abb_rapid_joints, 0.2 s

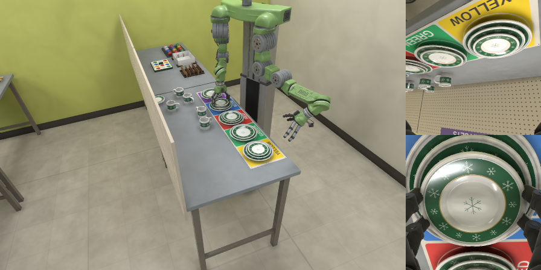R joints -43 -58 40 117 137 123 21, 189 -98 869, 0 -1 -100, -94 35 0, 106, tips 18 -63 148, 18 59 147, -18 60 147, -18 -62 147. L joints 81 1 73 17 139 164 -109, 258 541 974, 41 -53 -74, 79 61 0, 126, tips 19 101 127, 18 -102 129, -18 -102 128, -18 102 129. Torso joints 783. Base. Camera 1368 1232 1919, -47 -64 -61, -77 63 -7
T_ROB_R: MoveAbsJ [-42.8,-58.0,40.1,116.7,137.2,122.9,20.6], vmax, fine, tool0;
T_ROB_R: g_MoveTo 106.0;
T_ROB_R: Set_thumb [18.0,-62.6,147.8];
T_ROB_R: Set_index [18.4,59.4,147.4];
T_ROB_R: Set_middle [-18.4,59.9,146.9];
T_ROB_R: Set_ring [-18.4,-61.6,147.0];
T_ROB_L: MoveAbsJ [81.2,1.1,73.3,16.7,139.2,164.2,-108.8], vmax, fine, tool0;
T_ROB_L: g_MoveTo 126.1;
T_ROB_L: Set_thumb [18.5,101.2,127.0];
T_ROB_L: Set_index [18.4,-102.1,128.6];
T_ROB_L: Set_middle [-18.4,-102.4,128.4];
T_ROB_L: Set_ring [-18.4,102.1,128.7];
Set_torso [783.2];
Set_base [0.0,0.0,0.0];

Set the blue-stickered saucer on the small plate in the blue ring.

T_ROB_R: MoveAbsJ [-42.5,-57.9,39.7,116.6,137.8,122.1,20.8], vmax, fine, tool0;
T_ROB_R: Set_thumb [18.0,-63.6,147.8];
T_ROB_R: Set_index [18.4,60.4,147.4];
T_ROB_R: Set_middle [-18.4,60.9,146.9];
T_ROB_R: Set_ring [-18.4,-62.6,147.0];
T_ROB_L: MoveAbsJ [81.2,1.1,73.4,16.7,139.2,164.3,-108.8], vmax, fine, tool0;
T_ROB_L: Set_thumb [18.5,101.4,126.8];
T_ROB_L: Set_index [18.4,-102.1,127.9];
T_ROB_L: Set_middle [-18.4,-102.2,127.9];
T_ROB_L: Set_ring [-18.4,102.7,128.1];
Set_base [0.0,0.1,0.0];
